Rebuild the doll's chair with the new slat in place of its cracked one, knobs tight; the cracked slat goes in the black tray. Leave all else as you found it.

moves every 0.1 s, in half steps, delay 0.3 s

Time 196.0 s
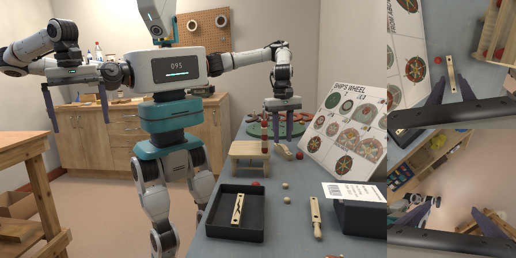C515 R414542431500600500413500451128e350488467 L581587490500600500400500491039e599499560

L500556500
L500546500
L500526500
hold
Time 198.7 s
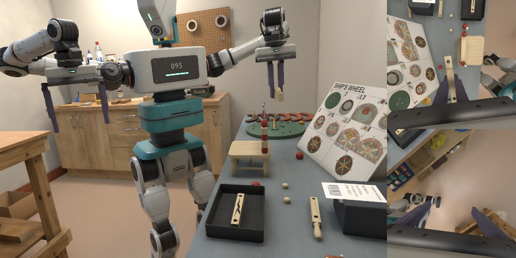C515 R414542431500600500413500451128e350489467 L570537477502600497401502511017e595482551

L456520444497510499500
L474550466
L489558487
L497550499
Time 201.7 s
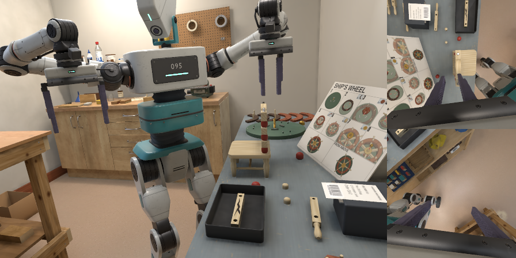C515 R414542430500600500413500451128e350488468 L564535463500600500400500505039e588476533

L567600531500392500500
L555610526500398500500
L544614521500412500500
L529616514500438500500
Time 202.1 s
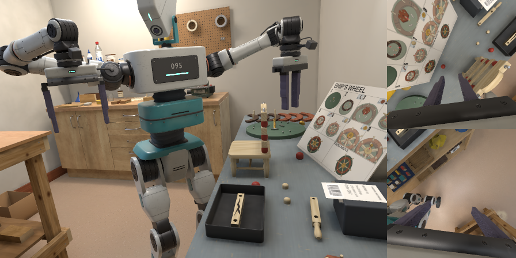C515 R414542431500600500413500451128e350488468 L583552472500600500423500436043e594482545

L521608510499464498500
L512584505499484498500
L505556502
L502528499500500500500
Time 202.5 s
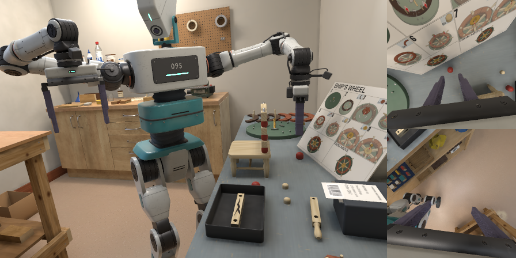C515 R414542431500600500413500451128e350488468 L591574476499600500468500405043e597491549

Le498496492
hold
hold
hold
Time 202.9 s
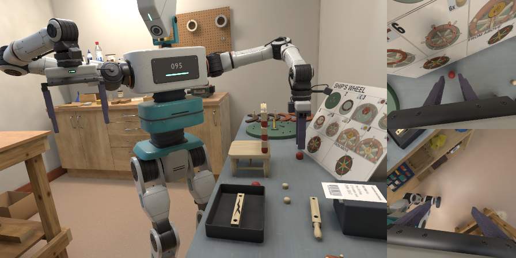C515 R414542430500600500413500451128e350488468 L593588476500600500475500403043e598497547

hold
L498524501
L498548501
L500550500
L502538499
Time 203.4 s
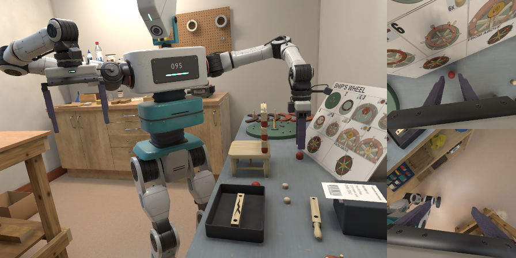C515 R414542431500600500413500451128e350488468 L593588476500600500475500403043e598496547

L500522500
hold
hold
L500498500500500500460
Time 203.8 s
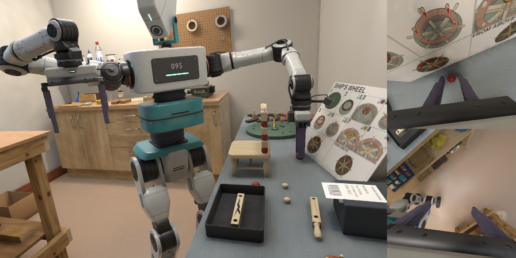C515 R414542430500600500413500451128e350488468 L593597476500600500475500403043e598499545

L500498500500500500460
L500500500500500500460
L500500500500500500467
hold
